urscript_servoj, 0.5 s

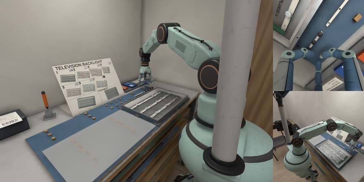R joints 31 58 55 2 65 -40, 537 -345 59, -8 1 -100, 99 14 -7, 21, tips 0 -19 132, 16 9 132, -16 9 133. Torso joints 287. Base. Camera -89 555 440, 58 -72 -37, -78 -63 1
servoj([0.5430, 1.0097, 0.9595, 0.0343, 1.1342, -0.6951])
rq_move(217)
set_thumb([0.000, -0.019, 0.132])
set_index([0.016, 0.009, 0.132])
set_middle([-0.016, 0.009, 0.133])
set_torso([0.287])
set_base([0.000, 0.000, 0.0000])

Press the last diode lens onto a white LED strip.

servoj([0.5459, 1.1937, 0.6217, 0.0265, 1.2802, -0.5515])
